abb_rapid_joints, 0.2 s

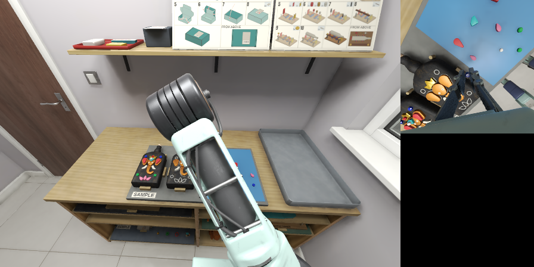R joints -47 44 -39 101 36 48 27, 503 158 107, -1 -1 -100, -58 -81 1, 14. Torso joints 387. Base. Camera 5 139 733, 77 4 -64, 5 -100 0
MoveAbsJ [-47.3,44.0,-38.9,101.4,35.6,48.3,27.0], vmax, fine, tool0;
g_MoveTo 13.8;
Set_torso [386.8];
Set_base [0.0,0.0,0.0];

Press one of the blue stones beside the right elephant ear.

MoveAbsJ [-46.3,47.7,-38.5,92.0,35.1,53.2,30.9], vmax, fine, tool0;
g_MoveTo 9.1;
